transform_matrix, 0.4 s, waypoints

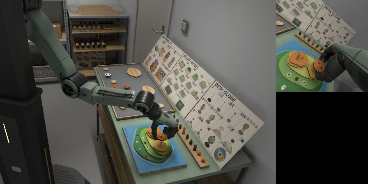R 40 -657 123, 1 1 -100, 49 -87 -1, 45, tips 19 22 149, 31 86 150, 8 87 150, -13 51 68. Base. Camera -837 -657 904, 83 13 -54, 21 -97 8
matrix: 0.869 0.495 0.005 0.040 0.495 -0.869 0.010 -0.657 0.009 -0.006 -1.000 0.123; gripper: 0.045; thumb: 0.019 0.022 0.149; index: 0.031 0.086 0.150; middle: 0.008 0.087 0.150; ring: -0.013 0.051 0.068
base: 0.000 0.000 0.000

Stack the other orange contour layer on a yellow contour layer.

matrix: 0.872 0.490 -0.002 0.033 0.490 -0.872 0.007 -0.660 0.002 -0.007 -1.000 0.108; gripper: 0.030; thumb: 0.021 0.041 0.146; index: 0.030 0.077 0.149; middle: 0.008 0.077 0.148; ring: -0.013 0.052 0.068
